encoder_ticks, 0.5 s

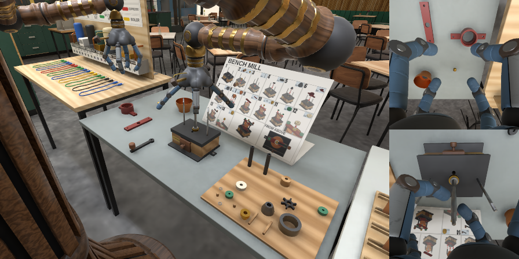R joints 28 68 -101 113 65 -89 43, 521 12 953, 0 0 -100, 72 70 0, 26, tips 0 -23 162, 145 0 158, 0 22 163, -146 0 158. L joints 88 70 -92 124 72 -99 -10, 500 461 1049, 0 0 -100, -71 71 0, 88, tips 0 54 179, 54 0 179, 0 -54 179, -53 0 179. Torso joints 459. Base. Camera -72 -517 1343, 64 57 -52, 67 -74 0
2371,2818,899,3339,2789,1031,2539,26,0,-23,162,145,0,158,0,22,163,-146,0,158,3050,2842,997,3456,2862,921,1929,88,0,54,179,54,0,179,0,-54,179,-53,0,179,459,0,0,2048

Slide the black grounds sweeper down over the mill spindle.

2391,2875,975,3409,2874,970,2539,47,0,-33,162,146,0,158,0,34,163,-146,0,157,3050,2842,997,3457,2861,921,1930,88,0,54,179,53,0,179,0,-54,179,-54,0,179,459,0,0,2048
